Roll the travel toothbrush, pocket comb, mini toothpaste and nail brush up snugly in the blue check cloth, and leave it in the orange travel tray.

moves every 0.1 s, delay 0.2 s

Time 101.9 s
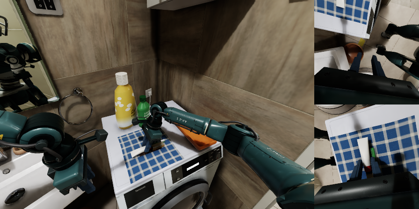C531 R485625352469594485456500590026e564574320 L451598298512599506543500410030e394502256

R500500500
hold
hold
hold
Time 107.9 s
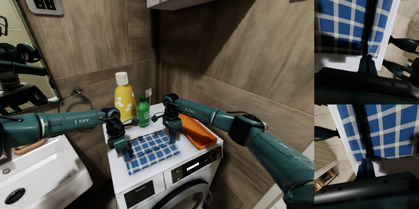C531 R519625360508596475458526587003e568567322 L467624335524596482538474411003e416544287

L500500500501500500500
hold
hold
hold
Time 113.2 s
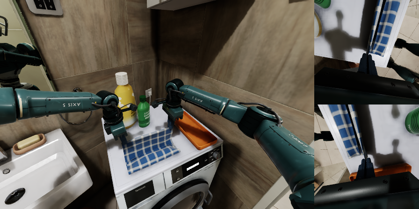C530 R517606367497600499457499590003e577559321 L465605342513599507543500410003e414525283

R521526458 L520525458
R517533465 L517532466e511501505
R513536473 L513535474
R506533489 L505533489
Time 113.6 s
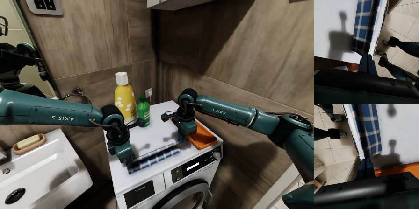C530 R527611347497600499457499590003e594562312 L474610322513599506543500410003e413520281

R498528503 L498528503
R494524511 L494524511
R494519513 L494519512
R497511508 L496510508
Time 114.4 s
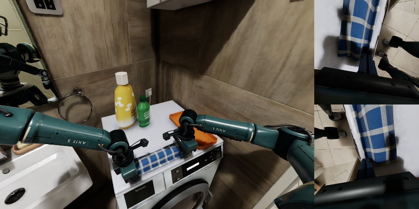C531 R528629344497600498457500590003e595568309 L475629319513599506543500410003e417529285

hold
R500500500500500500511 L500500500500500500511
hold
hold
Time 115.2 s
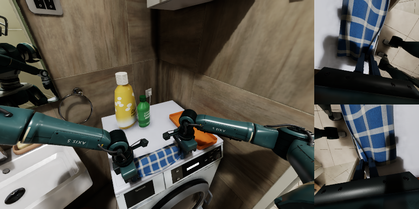C531 R528629345497600498457500590014e595568309 L475629319513599506543500410014e417529286

R493475497 L495473492
R484478498500500501520 L487472489
R474482500 L480473485
R468485502499500502521 L475474483e477477479
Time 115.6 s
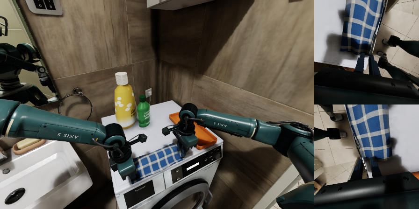C530 R526621344496600498457500590027e595566310 L474620317513599506543500410014e414524283

R466489502 L473475482e476479476
R465492501499500501519 L471476482500500501500
R463498500 L468475481
R463503499500500501511 L466473480
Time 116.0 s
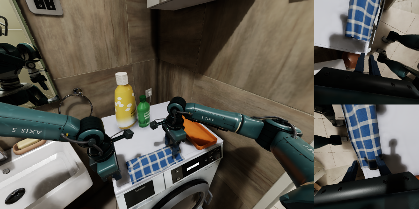C530 R513615344494600497457500590057e586566316 L463608310513599506543500410014e404514274

R470505498 L472478483
R479504499 L481485488
R489503500 L490493494
R495502500 L495497498
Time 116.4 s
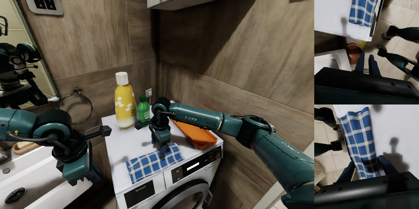C530 R499616344494600497457500590072e574567320 L451598302513599506543500410014e392509260

hold
hold
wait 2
R501510500
R501520500
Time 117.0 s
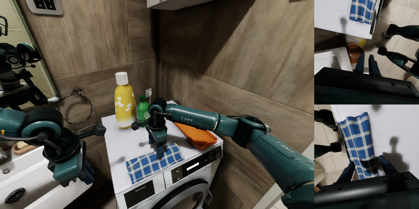C531 R497617344493600497457500590072e571568321 L449597301512599506543500410014e389509257

R500525500
R499523500
R500522500
R500519500
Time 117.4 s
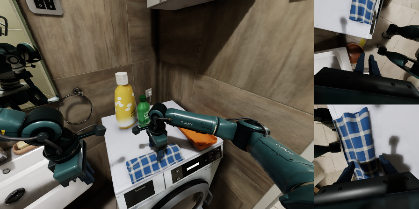C531 R497623344493600497457500590072e571571320 L449597301512599506543500410014e389509257

R500512500
hold
hold
R500500500500500500497
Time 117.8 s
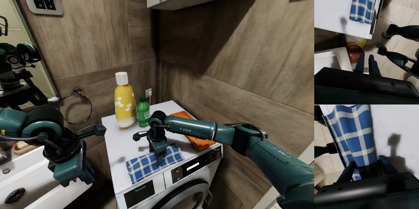C531 R497631344493600497457500590072e570574319 L449597301512599506543500410014e389509257

R500500500500500500497
R500500500500500500497
R500500500500500500497
hold
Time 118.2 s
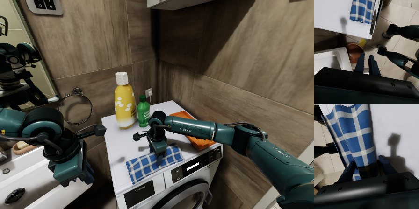C531 R497631344493600497457500590069e570574319 L449597301512599506543500410014e389509257

R500500500500500500497
hold
R500500500501500500497
hold
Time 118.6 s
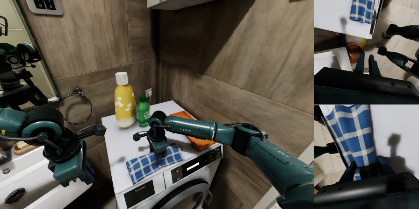C531 R497631344494600496457500590064e570574319 L449597301512599506543500410014e389509257

R500501500500500500497
hold
R500500500500500500497
hold
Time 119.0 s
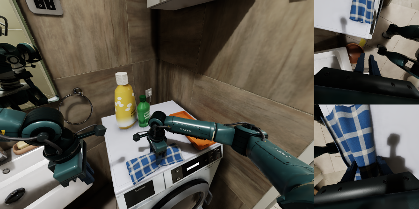C531 R497631344494600497457500590058e570574319 L449597301512599506543500410014e389509257

R500500501500500500497
hold
R500500500500500500497
hold
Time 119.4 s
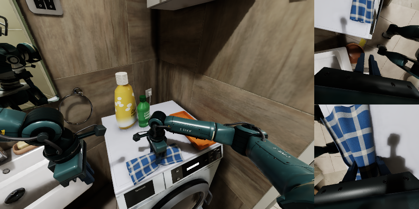C531 R497631344494600497457500590052e570574319 L449597301512599506543500410014e389509257

R500501500500500500497
hold
R500500500500500500497
R500500500
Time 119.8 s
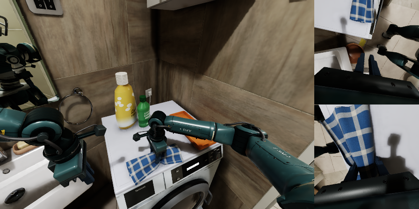C531 R497631344494600497457500590046e570574319 L449597301512599506543500410014e389509257

R500500500500500500497
hold
R500501500500500500497
R500501500500500500497
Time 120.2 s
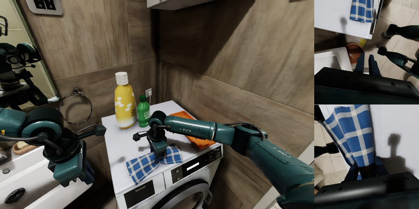C531 R497631344494600497457500590045e570574319 L449597301512599506543500410014e389509257

R500501500500500500497
R500500500500500500497
R500500500500500500497
R500501500500500500497
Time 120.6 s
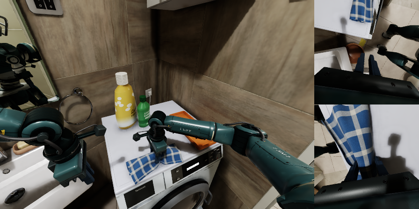C530 R497631344494600497457500590044e570574319 L449597301512599506543500410014e389509257

hold
R500499499
R500491499500500500497
R500481500
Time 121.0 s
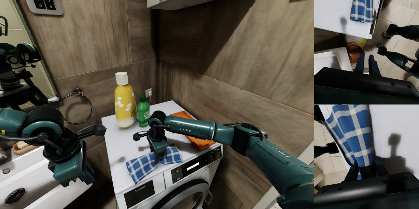C530 R497631344494600497457500590044e570574319 L449597301512599506543500410014e389509257

R501473501
R503469501500500500497
R506464504
R510461508501502500497
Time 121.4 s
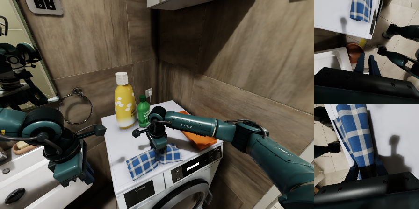C531 R497624344494600497457500590043e571571320 L449597301512599506543500410014e389509257

R519469518504512499497
R529479528507524498497
R537490536509532497497
R539497540510533497497
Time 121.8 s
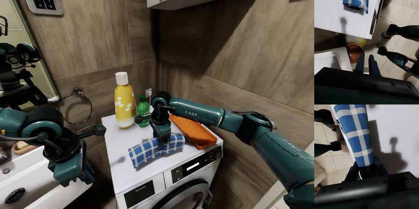C530 R502609348494600500463498593043e574564321 L449597301513599506543500410014e389509257

R541499542510534496497
R541499540510534496497
R541499540510534496497
R541499540511534497497
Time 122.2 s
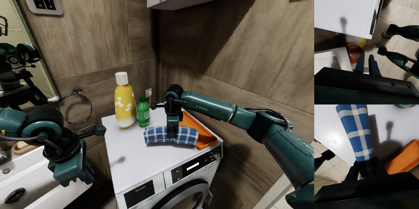C531 R518607364503599515511485598043e581561319 L449597301513599506543500410014e389509257

R541499539511534497497
R542499539510534496497
R541500538510534496497
R539502535510531495497
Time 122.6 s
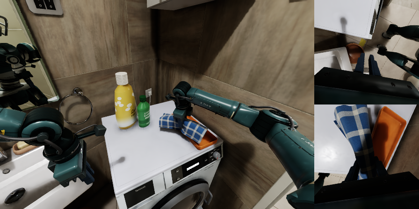C531 R536607382518595524556470577043e582560319 L449597301512599506543500410014e389509257

R537506529511521490497
R534510523511510485497
R527512516510502484497
R521511511508500486500
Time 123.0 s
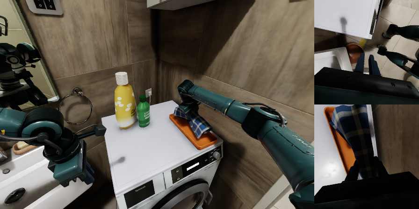C531 R554608396538589526579454542043e577559321 L449597301512599506543500410014e389509257

R512507506504499492500
R503502502501499497500
hold
hold
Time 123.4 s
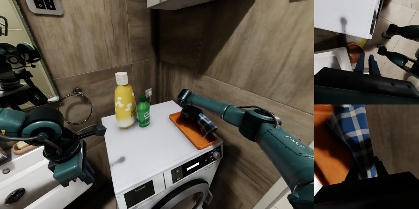C531 R563612402554577535569436534043e575561321 L449597301512599506543500410014e389509257

hold
R500500500500500500497
R499502500500500500497
R496510499500500500497
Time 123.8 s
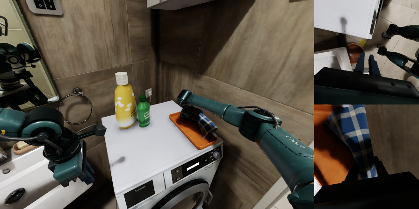C531 R563612402554576535569436534043e575561321 L449597301512599506543500410014e389509257

R493518497500500501497
R488521494498500504497
R483519492496500508497
R480517490494500514497
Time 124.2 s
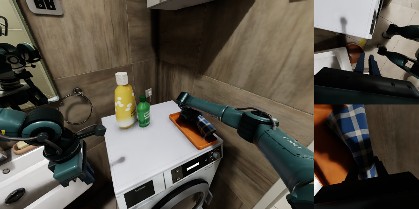C531 R562616401554577535569436534043e574563321 L449597301512599506543500410014e389509257

R480516490491500519497
R483516492487500525497
R486516493486499528497
R490512496488499526497
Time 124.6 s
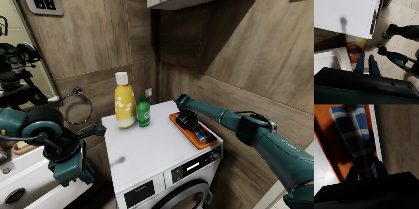C531 R554624397538589527580454539043e574566321 L449597301513599506543500410014e389509257

R495508498491500519514
R497504499495500510500
hold
hold
